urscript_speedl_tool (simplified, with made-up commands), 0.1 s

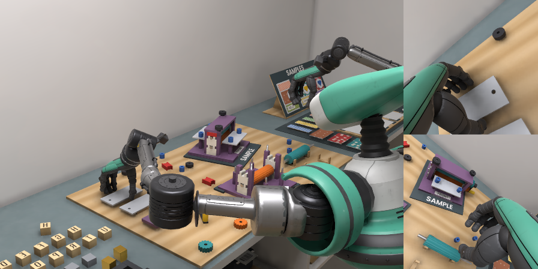R 344 515 1621, 0 100 0, -77 0 63, 31, tips 15 24 124, 22 70 125, 4 69 125, -13 71 122, -27 72 109. L -218 719 1351, 0 100 0, 78 0 -63, 64, tips 15 -8 124, 21 -87 125, 4 -87 125, -13 -87 122, -27 -87 110. Base. Camera 1566, 1 37 93, 100 -2 0

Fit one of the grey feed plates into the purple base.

right: speedl(in_tool([0.000, 0.000, 0.000, 0.00, 0.00, 0.00]), a=5)
right: rq_move(173)
right: set_thumb([0.000, 0.000, 0.000])
right: set_index([0.000, 0.000, 0.000])
right: set_middle([0.000, 0.000, 0.000])
right: set_ring([0.000, 0.000, 0.000])
right: set_little([0.000, 0.000, 0.000])
left: speedl(in_tool([0.000, 0.000, 0.000, 0.00, 0.00, 0.00]), a=5)
left: rq_move(110)
left: set_thumb([0.000, 0.000, 0.000])
left: set_index([0.000, 0.013, 0.000])
left: set_middle([0.000, 0.012, 0.000])
left: set_ring([0.000, 0.000, 0.000])
left: set_little([0.000, 0.000, 0.000])
set_base([0.000, 0.000, 0.00])
